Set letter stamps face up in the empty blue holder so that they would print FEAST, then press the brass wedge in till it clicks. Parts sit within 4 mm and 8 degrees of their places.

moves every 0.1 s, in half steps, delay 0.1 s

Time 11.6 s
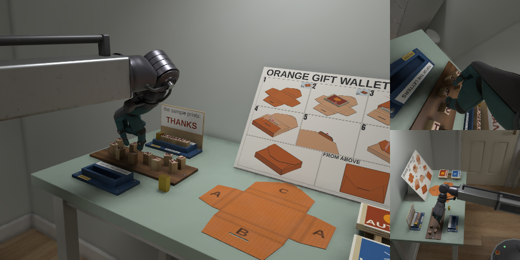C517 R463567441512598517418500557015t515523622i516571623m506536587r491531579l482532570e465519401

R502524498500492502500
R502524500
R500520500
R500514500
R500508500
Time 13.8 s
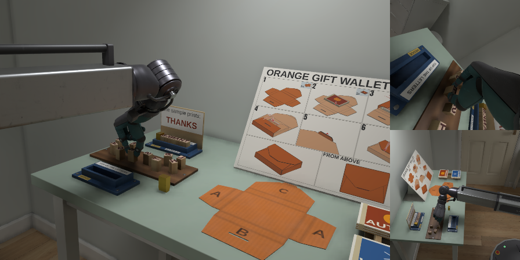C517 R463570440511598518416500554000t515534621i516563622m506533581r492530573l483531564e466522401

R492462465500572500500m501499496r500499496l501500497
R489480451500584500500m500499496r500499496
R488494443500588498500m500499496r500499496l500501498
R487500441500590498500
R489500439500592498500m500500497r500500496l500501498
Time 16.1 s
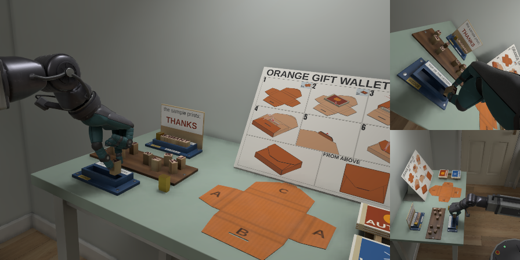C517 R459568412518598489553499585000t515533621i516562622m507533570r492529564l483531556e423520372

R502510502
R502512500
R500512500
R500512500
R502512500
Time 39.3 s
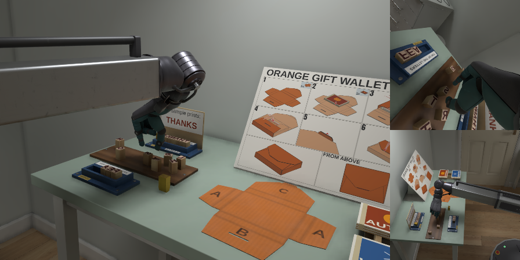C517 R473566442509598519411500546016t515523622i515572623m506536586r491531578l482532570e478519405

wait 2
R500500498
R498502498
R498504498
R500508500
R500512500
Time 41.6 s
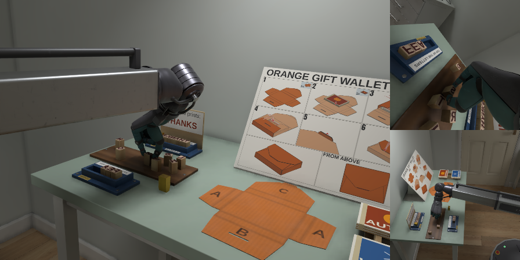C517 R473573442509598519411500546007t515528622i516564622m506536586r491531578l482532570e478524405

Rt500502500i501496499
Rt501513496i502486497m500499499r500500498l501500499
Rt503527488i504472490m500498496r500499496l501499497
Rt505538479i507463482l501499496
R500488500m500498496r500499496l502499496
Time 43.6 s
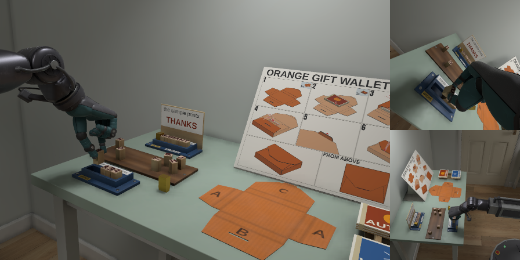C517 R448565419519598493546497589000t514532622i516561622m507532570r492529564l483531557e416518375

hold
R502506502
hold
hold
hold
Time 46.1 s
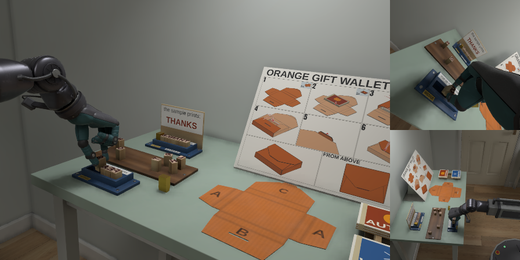C517 R449568419519598492550497587000t517531622i516561622m507532570r492529564l483531557e416521375

hold
hold
hold
R500500500494496501500
R502498500486486503500
R502500502486484503500
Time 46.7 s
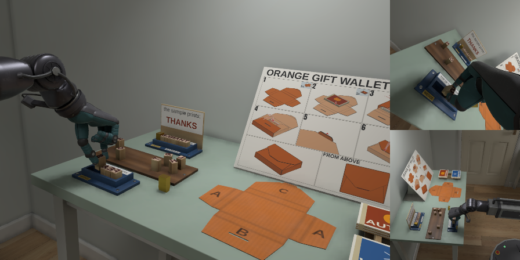C517 R449568419519598490548500588000t517532622i516561622m507532570r492529564l483531557e417519377

R502506502492492501500
R500512500t505538479i508462480
R500512500
R502512502
R502512502
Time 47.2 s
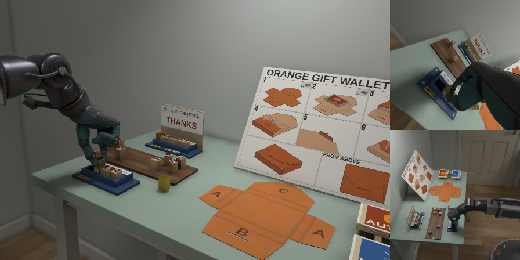C517 R449569419519597486543505590000t518532622i516561622m507532570r492529564l483531557e418521378

R502514500
R504512497
R504510497
hold
hold
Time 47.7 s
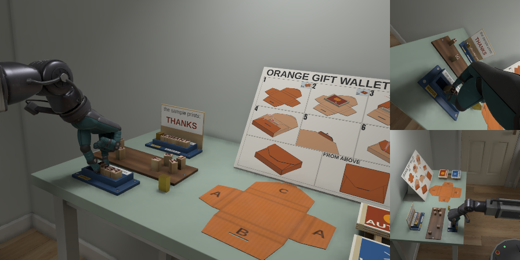C517 R450572418519597486543505590000t518532622i516561622m507532570r492529564l483531557e419523377

R500502500t504535482i507465484
Rt502517494i503483495r500500499
Rt500499500i500501500r500500501
Rr499500500
R502498502t500499500r500500499
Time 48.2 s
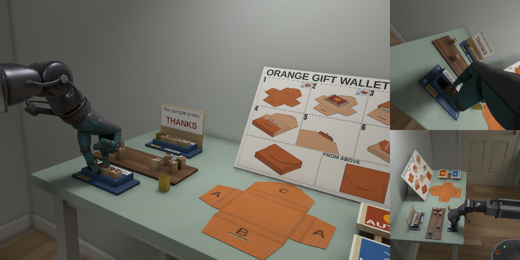C517 R450573418519597486543505590003t518530622i516564622m507532570r492528565l483531557e419523377

Ri500499500r500500499
R500498500t500499499i500501500
R500494500500498500500t499494499i499505500m500500503r500500502l500500502
R502476502500494500500t498492499i499510500r500500505
R507458505500486500500t498495500i499508500m500502510r499502509l500500508
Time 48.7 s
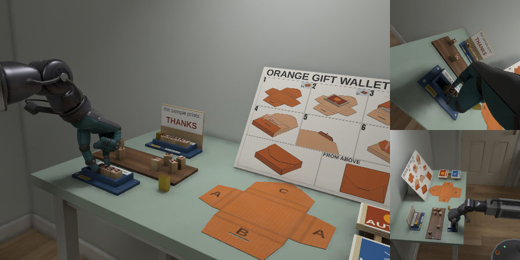C517 R450570418519597486541505591011t517524621i515569622m507532572r492528567l483531558e419521377

R527458513500456502500i500503501m500501506l500500510
R551472521503424504500t499501501m499503510r499502507l500501509
R570486528505406503500m499502507r500501503l500500504
R577496533505402503500m500502507r500501502l500501503
R579502534505402503500m500501503
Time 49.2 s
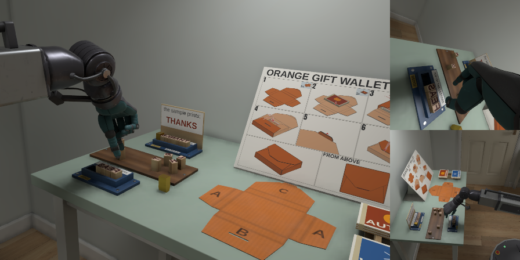C517 R463563424522598502477504597015t515523622i515572623m506535585r491531577l483531568e445515379

R577502533503402504500m500501502
R575502531503408506500l500501502
R566504529503416506500
R546512520501444504500
R522518510500472502500
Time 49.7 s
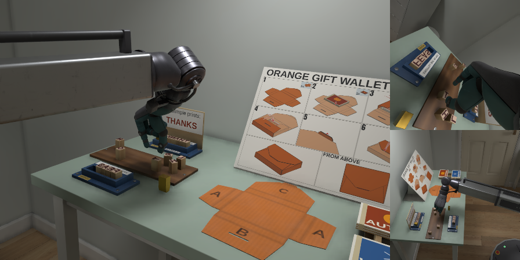C517 R479564433511598517416500555016t515524622i515572623m506536587r491532578l482532570e481517395

R507514503
R502508500
R500506500
hold
hold
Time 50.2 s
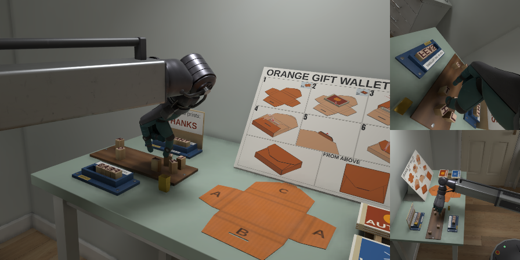C517 R480567433510598518414500551016t515524622i515572623m506536587r491532578l482532570e482519396

hold
R498510498
R497520494500498500500
R497524496
R498522498
R500518500
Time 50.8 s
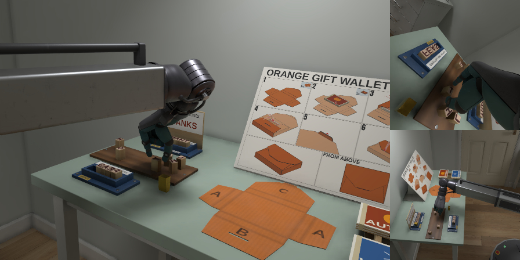C517 R480571432510598518414500550016t515524622i515572623m506536587r491532578l482532570e482523395

R500514502
hold
hold
hold
Rt500504499i500492499
Rt500506500i501491499
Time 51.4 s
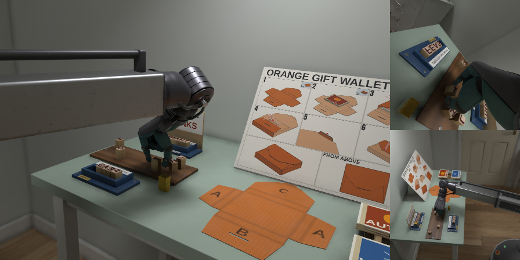C517 R479573432510598518414500550016t515524622i515572623m506536587r491532578l482532570e482524395

hold
Rt500504500i500498500
Rt500504500
Rt499500500
Rt500506498i500495499
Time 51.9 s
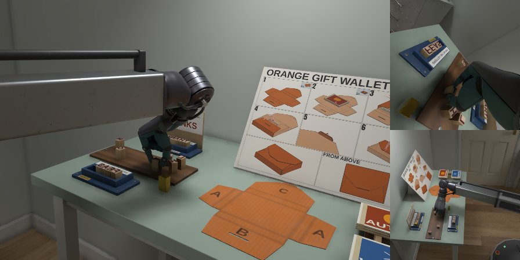C517 R479573432510598518414500550006t515530622i515564623m506536587r491532578l482532570e482524395

Rt502521492i503479494m500499497r500499496l500500498
Rt504533483i506467486m500498496l501499496
Rt505536480i507463483m500498496r500499496
R500488500m500498496r500499496l502500496
R500464500i507463482m500498496r500499496l501500496
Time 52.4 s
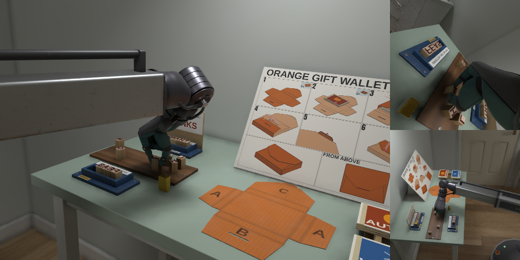C517 R479573432510598518414500550000t515533621i516562622m506534583r491531575l483531566e482524395

R489450498498520500500t506534481m500499496r500499496l501500496
R468450494498550500500i507462482m500499496r500499496l501499496
R447464487500574498500m501499496r500499496l501500496
R432482484500586498500m501499496r500499496l500500497
R423496481500590500500m500499496r500499496l500500498
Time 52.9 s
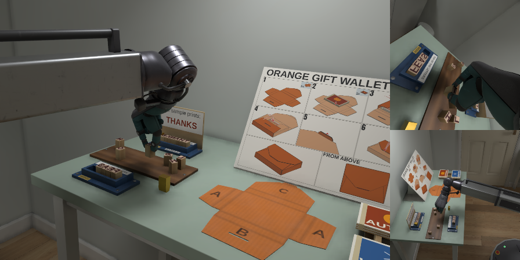C517 R472562430517598511440501580000t515533621i516562622m507532576r492529569l484531559e462515385

R423500481502592500500m500499496r500500496
R423500481502592498500
R424500483500590498500m500500497r500500497
R428504485500586498500
R439512487500578498500
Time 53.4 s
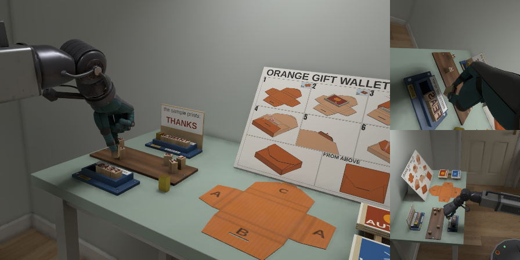C517 R454562424520598497512500599000t515533621i516562622m507532572r492529566l483531557e430515377

R457520489500558498500
R479524496500530498500
R496522501
R500516502498500500500
R500510502
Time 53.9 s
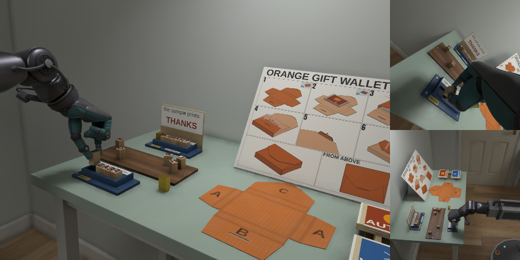C517 R444567421518598490552499585000t515533621i516562622m507532571r492528565l483531557e412520379

R500506500
hold
hold
R502500502
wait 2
R502500502500502500500
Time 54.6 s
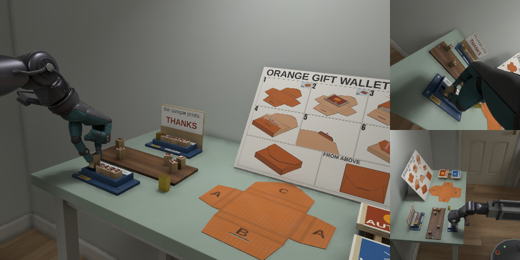C517 R444568421518598489552500585000t515533621i516562622m507532571r492528565l483531557e412520379

R506500501500504500500
R508504499
R506508499
R502512502
R500512502
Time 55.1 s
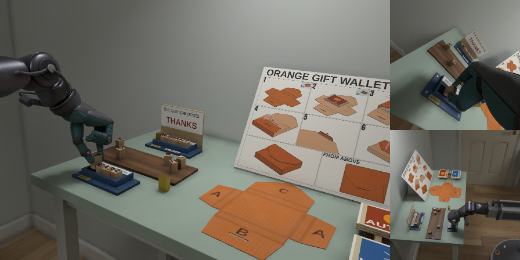C517 R445569421518598489553500585000t515533621i516562622m507532571r492528565l483531557e413521379

R500512500
R502514500
R504514499
R504512499
R504510499
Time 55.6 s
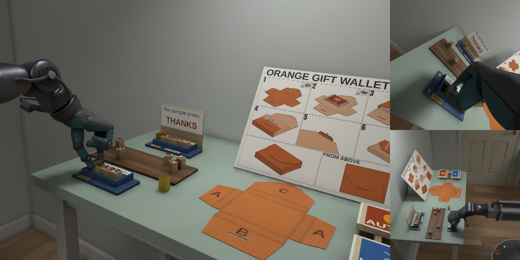C517 R445572421518598489553500585000t515533621i516562622m507532571r492528565l483531557e413523379

hold
hold
R500502502t506531484i507465484m500501499
Rt502515494i502484495r500500499l500501500
Rt500499500i501500500m500500501r500500499l500500499
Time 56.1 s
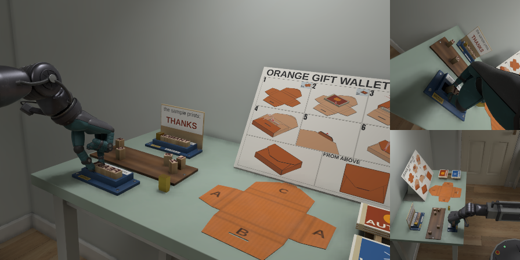C517 R446573421518598489553500585000t515533621i516563622m507533570r492528565l483531557e413524379

Ri500501500m500499501r499500500l500500501
R502500502r500500501l500500501
R502498502t500500499i499500500r500500501
Rt500499499i500501500r500500499
R502494500500502500500t500494500i500505501m500500502r500500501l500500502
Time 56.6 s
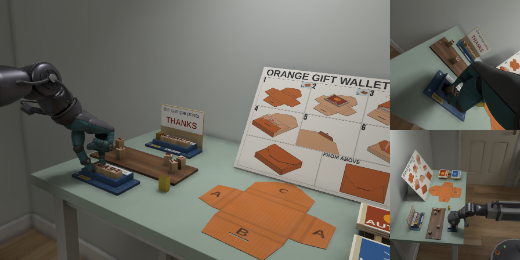C517 R446573421518598489553500585003t515530621i515565623m507532571r492528566l483531557e413524379

R502478500500504500500t500491500i500508500m500501503r500501506l500500504
R506462501500510502500t500494501i499506500m500502509l500500509
R530460495503536504500t500498501r500502508l499501507
R557468488505562505500m500501504l499501505
R576484480507580507500m499501505l499501504
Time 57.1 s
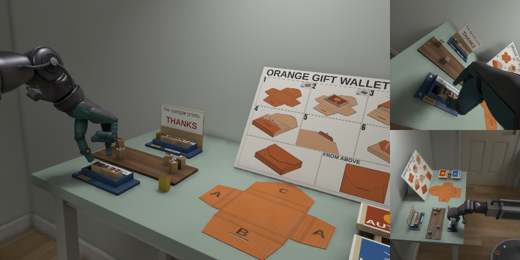C517 R450566420513598487568500573015t515523622i515572623m507533579r492530574l482531565e414519381

R584496479509584504500m499501505r499501502l500501505
R585500476511586502500
R583500477511586502500m500501503r500501501l500500502
R583500477510586500500i500499500m500501502
R583502477510584498500m500501502
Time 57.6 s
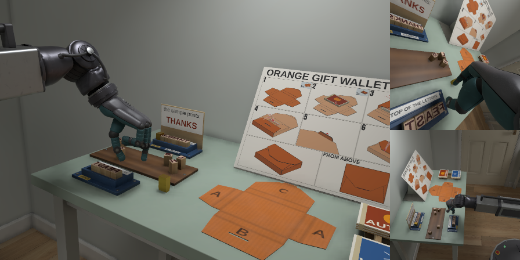C517 R470564414500600493600501505015t515523622i515572623m506535585r491531578l482532570e428516390

R577502478508580497500m500502502l501500501
R565504480507570495500
R543512488503546495500
R519518494500522498500
R506516499
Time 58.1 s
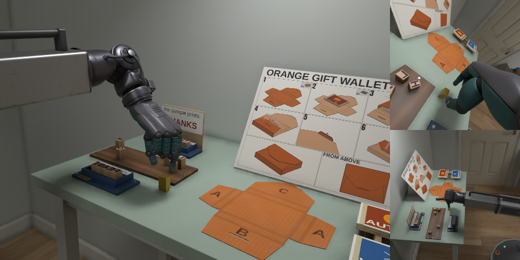C517 R486566410500600500586500449016t515523622i515571623m506537587r492532578l482532570e446517400

R502510500
hold
R500502502
R500502502
hold
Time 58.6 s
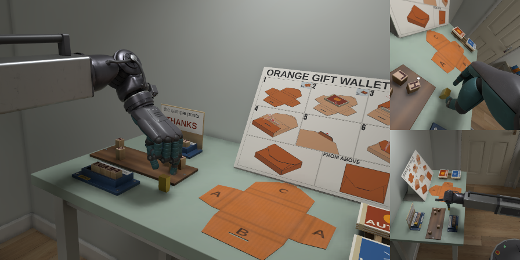C517 R487568410500600499585500448016t515523622i515571623m506537587r492532578l482532570e447519401

hold
R501510504
R501518506
R501522506
R500520502
R500518500
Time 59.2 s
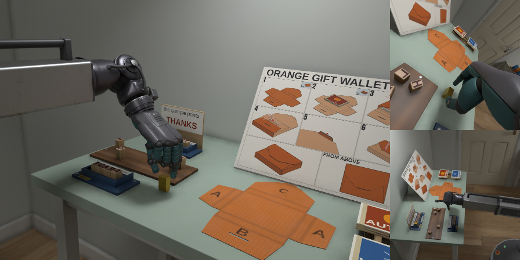C517 R487571410500600499585500448016t515523622i515571623m506537587r492532578l482532570e447523402

R500514500
hold
R500502502
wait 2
Rt500502500
Rt500505500i500497500
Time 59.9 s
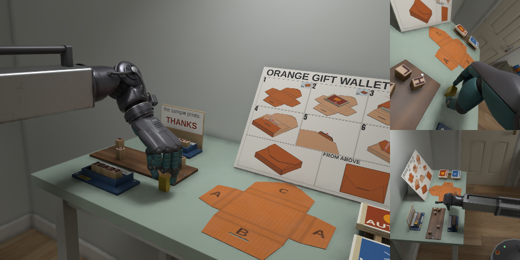C517 R487574411500600499585500448016t515523622i515571623m506537587r492532578l482532570e447525402

Rt500505500
Rt500505500i500497500
Rt500504500i500497500
Rt500504500i500497500
Rt500504500i501496500
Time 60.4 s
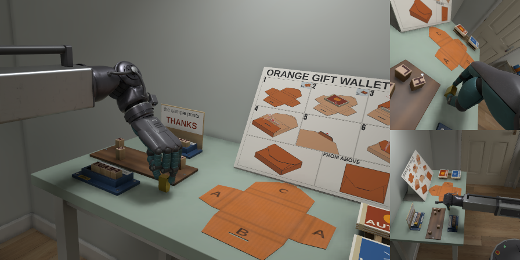C517 R487574411500600499585500448007t515530622i515567623m506537587r492532578l482532570e447525402

Rt500504500i501496500
Rt500501500i500499500
Rt502517493i502482495m500499497r500499498l501500499
Rt505533483i506465487m500498496r500499496l501499497
Rt507542473i510455477m500498496l502499496
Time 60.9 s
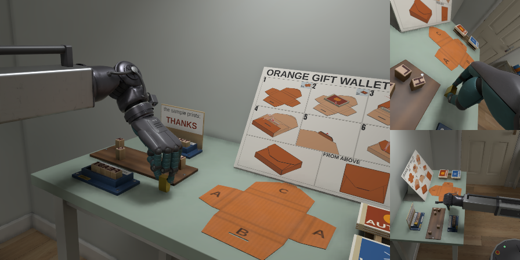C517 R487574411500600499585500448002t515533622i515564622m506536586r492531577l482532570e447525402

R500496500i509456477m500498496r500499496l502499496
R500474500t507542473i510455475m500498496r500499496l502500496
R496450503500494500500m500499496r500499496l501499496
R475444509500466500500i510454475m500499496r500499496l501499496
R448454516500436500500t506540474m500499496r500499496l501500496
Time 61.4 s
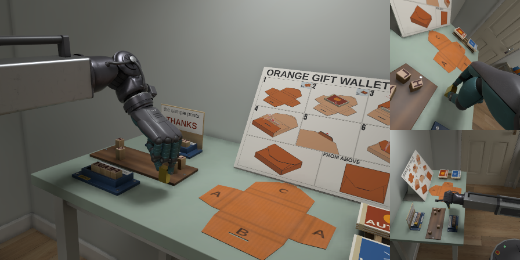C517 R486567411500600499588500452000t515535621i515564622m506533579r492530572l484530563e446520401

R425472522500418500500m500499496r500499496
R413490526500414502500m500499496r500499496
R408498529500414502500m500499496r500499496l500500498
R408500529502412502500
R409502527502412502500m500500497r500500496l500501499
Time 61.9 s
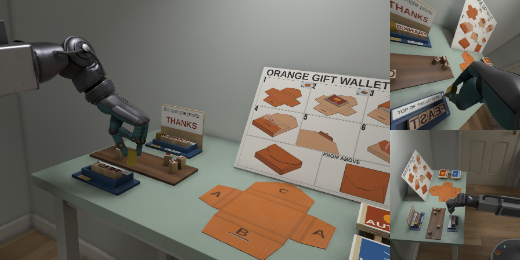C517 R462562417500600499595500533000t515536621i515564623m507532573r492528566l484530558e424515384

R409502527502412502500
R415504526502418502500
R427506524500428502500
R454514515500452502500
R481522508500478502500
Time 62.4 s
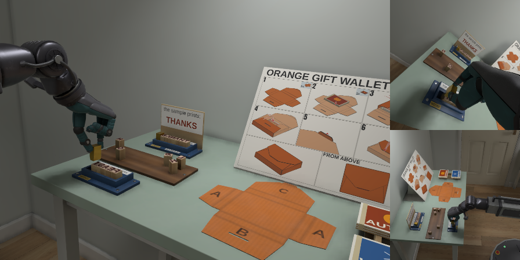C517 R443563423502600499557500582000t515536621i515564623m507532571r492528565l483531557e417515377

R496520503
R500512502500498502500
R500506500
hold
hold
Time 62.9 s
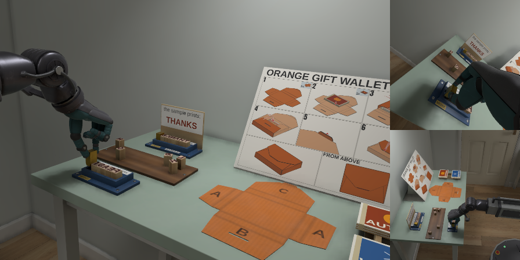C517 R441566423501600499552500586000t515536621i515564623m507532571r492528565l483531557e417519376

R502502502
hold
hold
R500500500502500500500
R502502498505502495500
R505504493508502490500
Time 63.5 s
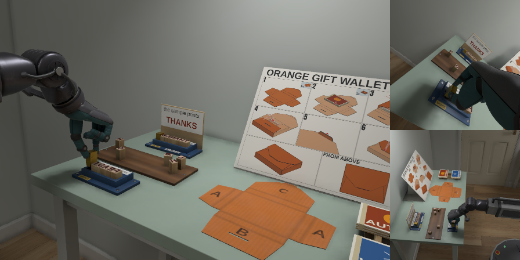C517 R441567423501600500552500586000t515536621i515564623m507532571r492528565l483531557e417519376

R505506493506502491500
R504508497
R500510502
R500512502
R500516502
